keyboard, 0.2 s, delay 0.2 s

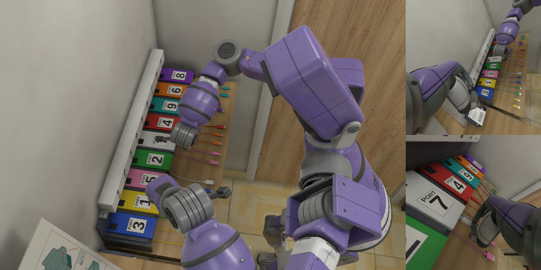R -52 1170 781, 1 100 -5, 17 5 98, 0, tips 17 38 106, 19 52 108, 7 45 63, -10 43 56. L -72 818 380, 0 100 0, 58 0 -82, 4, tips 18 -33 107, 18 -61 108, 6 -43 74, -10 -40 66. Base. Camera 2078, 0 82 58, 100 0 0

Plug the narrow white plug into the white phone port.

R> a2 r2 l1
